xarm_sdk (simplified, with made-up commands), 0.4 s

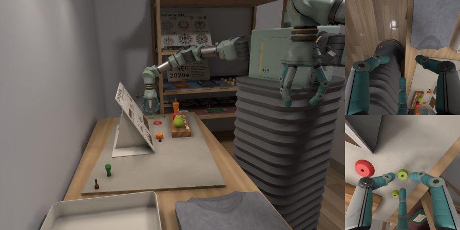R 332 -720 859, 0 0 -100, -45 -89 0, 39, tips 0 -27 147, 24 14 147, -24 14 147. L 346 260 1141, 0 0 -100, 98 17 0, 66, tips 0 41 146, 36 -21 146, -35 -20 146. Base. Camera 947 644 1306, -47 -83 -30, -87 50 -3
right.set_servo_cartesian([332.3, -719.7, 858.6, 179.9, 0.0, -26.8])
right.set_gripper_position(234)
right.move_thumb(0.0, -27.2, 146.6)
right.move_index(24.2, 13.7, 146.6)
right.move_middle(-23.7, 14.1, 146.6)
left.set_servo_cartesian([346.2, 259.9, 1141.2, 179.9, 0.0, 100.0])
left.set_gripper_position(394)
left.move_thumb(0.0, 40.9, 146.3)
left.move_index(35.6, -20.6, 146.3)
left.move_middle(-35.4, -20.2, 146.1)
base.move(0.0, 0.0, 0.0)

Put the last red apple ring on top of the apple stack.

right.set_servo_cartesian([332.4, -720.0, 860.5, 179.9, 0.1, -26.8])
right.set_gripper_position(236)
right.move_index(24.4, 13.6, 146.4)
right.move_middle(-23.5, 14.2, 146.6)
left.set_servo_cartesian([346.5, 259.6, 1141.1, 179.9, 0.0, 100.0])
left.move_thumb(0.0, 41.0, 146.3)
left.move_index(35.2, -20.6, 146.4)
left.move_middle(-35.3, -19.7, 146.1)
base.move(-0.1, 0.0, 0.0)
